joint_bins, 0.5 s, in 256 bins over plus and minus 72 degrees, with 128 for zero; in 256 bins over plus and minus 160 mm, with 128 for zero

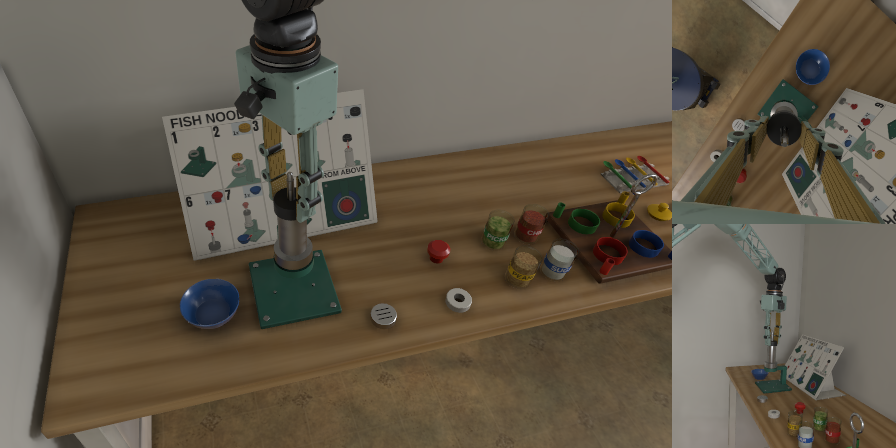R joints -29 43 81 0 56 90, 808 431 268, 0 0 -100, 87 48 0, 57. Torso joints 159. Camera 214 533 802, 68 -21 -70, -26 -97 3

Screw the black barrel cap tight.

128 128 128 128 128 207 65 128
